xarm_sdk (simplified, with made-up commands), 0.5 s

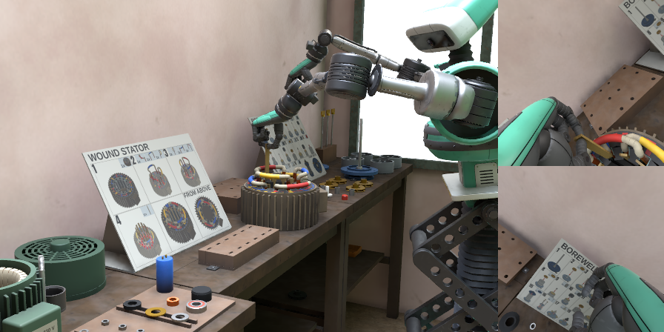R 540 -484 1094, -12 3 -99, 96 -27 -13, 13, tips 17 27 106, 17 67 108, 6 44 74, -10 40 66, -22 39 60. L 590 -74 960, 12 -6 -99, -89 43 -14, 0, tips 17 -37 106, 20 -52 108, 7 -44 65, -10 -43 57, -22 -41 52. Base. Camera 260 1711 1250, 21 -96 -18, -98 -21 1
right.set_servo_cartesian([540.5, -483.5, 1093.7, -172.7, 0.0, 74.5])
right.set_gripper_position(112)
right.move_thumb(17.5, 27.5, 106.3)
right.move_index(17.3, 66.7, 108.0)
right.move_middle(6.5, 43.5, 74.1)
right.move_ring(-10.1, 40.1, 65.8)
right.move_little(-21.5, 38.8, 59.6)
left.set_servo_cartesian([589.9, -73.7, 959.9, -172.2, -0.1, -115.7])
left.set_gripper_position(0)
left.move_thumb(17.4, -36.6, 106.0)
left.move_index(19.5, -51.7, 107.8)
left.move_middle(6.5, -44.1, 64.8)
left.move_ring(-9.6, -42.6, 57.1)
left.move_little(-21.8, -41.4, 51.9)
base.move(0.0, 0.0, 0.0)

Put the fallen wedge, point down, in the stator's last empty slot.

right.set_gripper_position(117)
right.move_thumb(17.4, 27.4, 106.3)
right.move_index(17.3, 66.6, 107.9)
right.move_middle(6.5, 43.6, 74.2)
right.move_little(-21.3, 38.8, 59.6)
left.set_servo_cartesian([591.0, -73.7, 945.4, -172.2, 0.2, -115.1])
left.set_gripper_position(2)
left.move_thumb(18.5, -40.1, 104.2)
left.move_index(19.9, -48.9, 105.4)
left.move_middle(6.5, -44.3, 65.4)
left.move_ring(-9.7, -42.8, 57.0)
left.move_little(-21.5, -41.4, 51.8)
